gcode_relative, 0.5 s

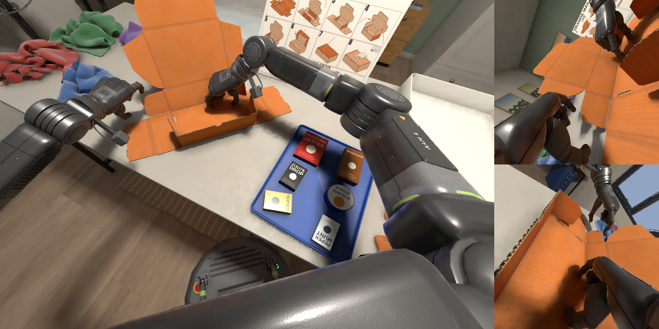R 627 -56 794, 22 1 -98, 10 99 3, 40, tips 11 11 119, 15 87 122, 6 44 74, -10 40 66, -21 39 60. L 636 213 838, 58 0 -82, -65 61 -45, 45, tips 15 -6 121, 15 -89 122, 6 -44 75, -10 -40 66, -21 -39 60. Base. Camera 140 -16 1246, 46 -14 -88, -22 -97 4

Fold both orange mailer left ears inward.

T1 G91 G1 X-1.0 Y0.8 Z0.9 A0.0 B0.0 C0.0 S43.8
T1 M100 (index) 1.5 0.8 -0.6
T2 G91 G1 X-63.4 Y-38.5 Z1.7 A3.4 B5.8 C-0.2 S45.3
T2 M100 (index) 0.1 2.4 0.3
M100 (base) 0.1 0.1 0.1
